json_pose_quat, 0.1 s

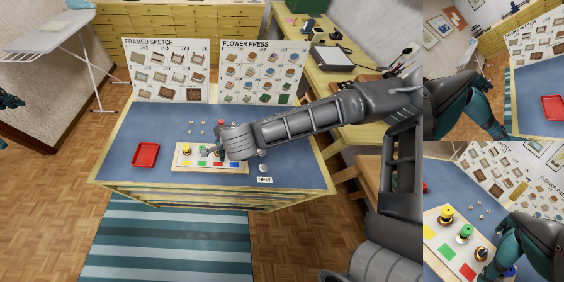R 461 -169 956, 0 0 -100, 97 -26 0, 67, tips 15 -9 123, 15 102 125, 6 43 75, -10 41 66. L 560 272 1213, 0 0 -100, -100 0 0, 96, tips 15 12 123, 21 -106 124, 4 -106 125, -13 -107 122. Base. Head -24 58. Camera 223 -28 1431, 49 -22 -85, -41 -91 0
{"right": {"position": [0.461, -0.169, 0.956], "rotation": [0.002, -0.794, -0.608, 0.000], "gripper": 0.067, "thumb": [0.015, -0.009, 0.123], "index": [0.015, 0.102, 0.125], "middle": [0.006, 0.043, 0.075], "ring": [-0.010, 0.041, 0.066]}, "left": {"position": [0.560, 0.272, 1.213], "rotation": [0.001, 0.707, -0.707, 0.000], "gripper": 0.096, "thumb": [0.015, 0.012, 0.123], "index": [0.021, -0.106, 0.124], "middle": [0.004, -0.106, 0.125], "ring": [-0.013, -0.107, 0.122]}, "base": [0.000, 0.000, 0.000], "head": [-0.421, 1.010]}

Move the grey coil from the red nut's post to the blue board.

{"right": {"position": [0.462, -0.170, 0.950], "gripper": 0.047, "thumb": [0.015, 0.006, 0.120], "index": [0.015, 0.090, 0.124]}}
